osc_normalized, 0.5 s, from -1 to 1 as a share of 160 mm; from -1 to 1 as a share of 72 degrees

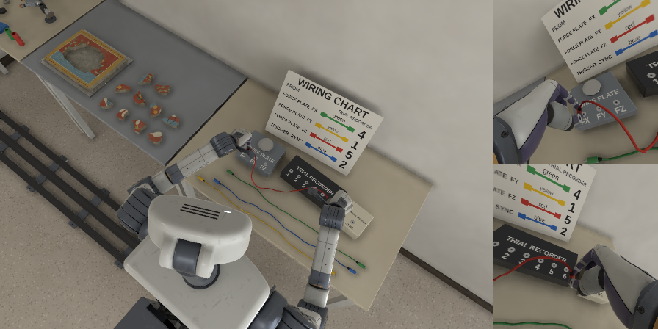R 558 -141 898, 8 18 -98, 98 -19 5, 1, tips 14 35 124, 16 56 126, 6 44 63, -10 43 56, -22 42 51. L 546 252 899, 9 -11 -99, -98 -20 -7, 0, tips 14 -35 124, 17 -57 126, 6 -44 64, -10 -41 57, -22 -41 52. Base. Camera 12 -135 2087, 36 26 -90, 61 -79 2

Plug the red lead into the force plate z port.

[0.227, 0.200, -0.080, 0.318, -0.036, -0.017, 1.00, 0.008, 0.035, -0.015, 0.010, -0.039, -0.014, 0.000, 0.003, -0.006, 0.000, 0.000, 0.000, 0.000, 0.000, 0.000, 0.122, -0.417, 0.033, -0.333, -0.030, 0.046, 0.99, 0.000, 0.000, 0.000, 0.000, 0.000, 0.000, 0.000, 0.000, 0.000, 0.000, 0.000, 0.000, 0.000, 0.000, 0.000, 0.000, 0.000, 0.000]
